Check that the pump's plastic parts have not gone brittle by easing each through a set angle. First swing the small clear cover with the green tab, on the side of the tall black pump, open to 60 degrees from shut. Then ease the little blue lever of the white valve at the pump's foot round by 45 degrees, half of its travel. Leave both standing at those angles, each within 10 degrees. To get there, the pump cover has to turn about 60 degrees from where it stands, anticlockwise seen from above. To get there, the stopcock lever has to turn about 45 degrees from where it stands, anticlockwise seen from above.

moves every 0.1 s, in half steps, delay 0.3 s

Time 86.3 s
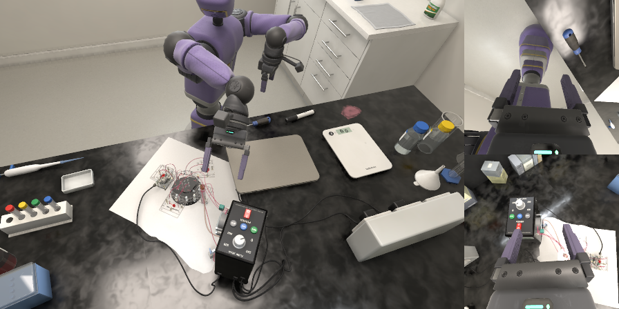C554 R505633335482557420402499521068e475606415 L544671459500600500454500411068e570638506

R498536506e506542496 L498538504e506546492
R498532506e508540497 L498534504e504544491
R496526505e510540498 L498528504e504540491
R497518503e510530498 L498520504e503530493
R498510504e508516497 L499512502e500520494
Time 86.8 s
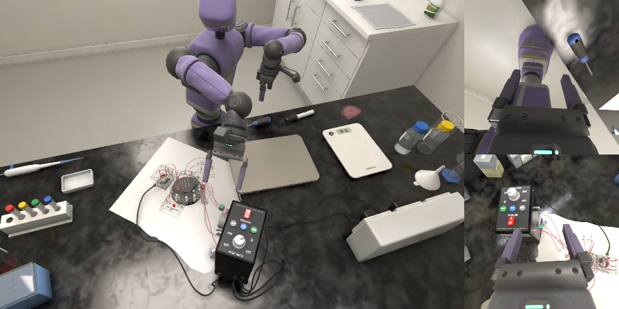C554 R505644335482557420402499521068e475617415 L544682459500600500454500411068e571650505

R498504506e506506496 L497504503
Re508504497
hold
hold
R499500502499500497460
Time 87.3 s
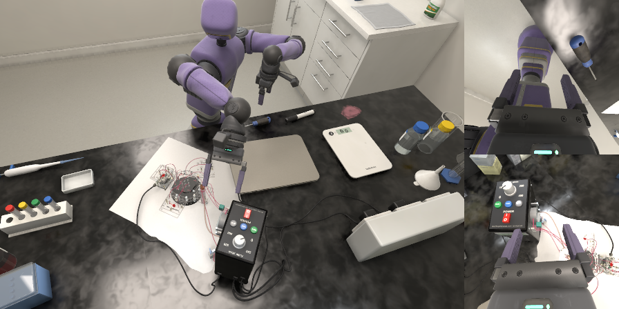C554 R504647335482557420402499521068e475623415 L544686459500600500454500411068e572657503

R500506489499500497460
R503514477500500500460e514526471
R502510484500500500460
R497504497500500500470
R498498506
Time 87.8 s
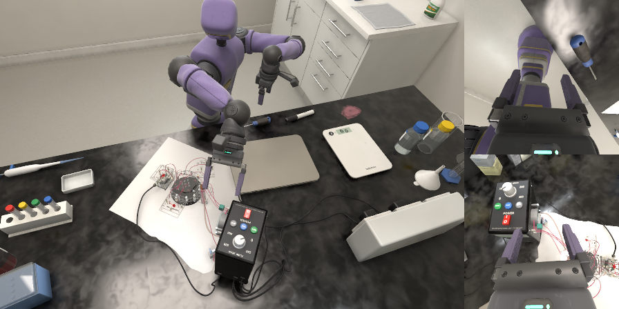C554 R504648333483557420402500521060e475624415 L544686459500600500454500411068e572657503

hold
hold
hold
hold
hold
R498498504
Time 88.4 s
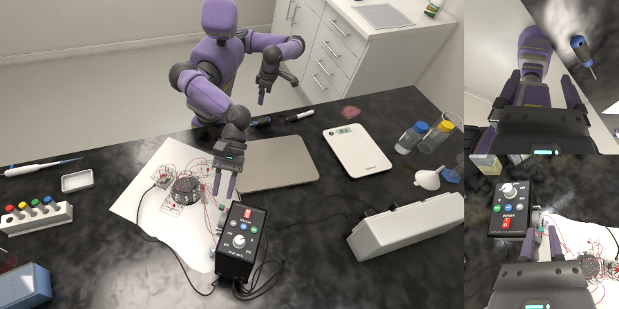C554 R505650331483558420402500521022e476626412 L544686459500600500454500411068e572657503

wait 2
R496508498
R496518494e502516486
R494520493e499520482
R494520493e500520485
R495518496498500499500
R497514497
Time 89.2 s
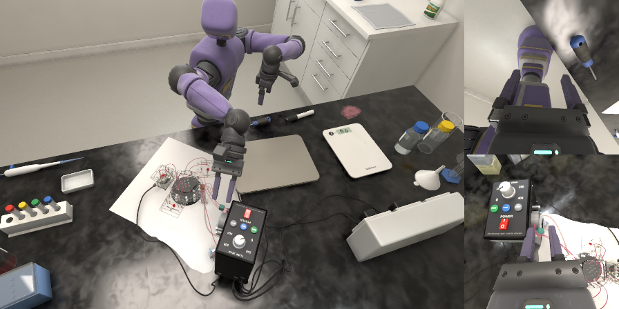C554 R504652329483558420402500521022e475628411 L544686459500600500454500411068e572657503

R496508498501500503500
R496504498501500507500
R497500501502500512500
R497498501505500515500
R497500503507500516500
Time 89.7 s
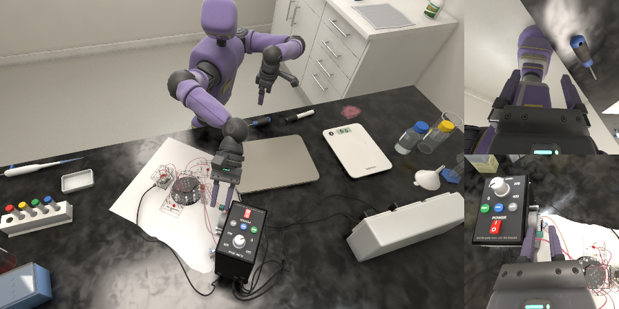C554 R504656327482557420402499521022e475631408 L544686459500600500454500411068e572657503

R497500503504500517500
R497500503504500517500 L499498502
R496500505506500518500
R494502504505500519500
R494502504506500518500
